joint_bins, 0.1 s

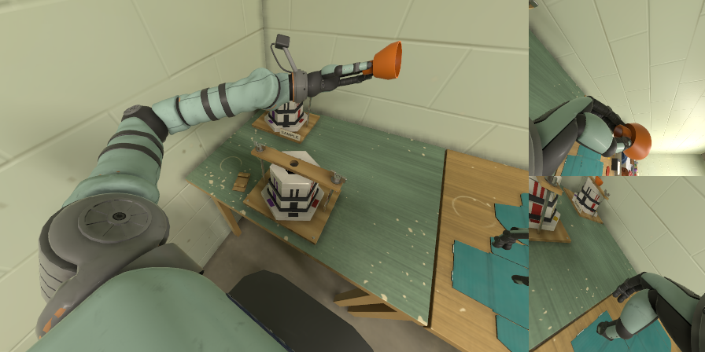R joints 107 99 -108 138 73 -49 69, 420 -259 192, 0 0 -100, 94 34 0, 45, tips 13 11 104, 17 68 105, 4 68 105. L joints 60 70 -43 112 136 -8 83, 538 97 414, 1 -91 42, -86 20 46, 15, tips 12 -25 104, 17 -52 105, 4 -52 105. Torso joints 231. Base. Head 34 46. Camera 131 45 568, 47 39 -79, 55 -83 -8

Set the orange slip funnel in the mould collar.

133 133 131 127 143 129 116 199 128 124 128 128 133 128 128 132 128 128 128 128 128 128 128 128 2 128 128 128 128 128 128 128 128 128 128 128 128 128 128 128
